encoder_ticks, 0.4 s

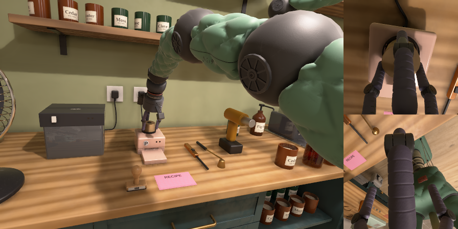R joints -20 20 11 82 -20 76 26, 529 -89 323, 0 0 -100, 0 -100 0, 102. L joints 4 58 4 48 -26 51 42, 792 259 106, 32 4 -95, 56 -81 16, 56. Torso joints 267. Camera 23 420 369, 91 -31 -26, -31 -95 7
1820,2271,2169,2978,1826,2911,2345,102,2095,2712,2099,2591,1753,2624,2523,56,267

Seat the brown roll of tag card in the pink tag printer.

1820,2271,2169,2978,1826,2911,2345,102,2094,2748,2077,2550,1769,2673,2503,50,267
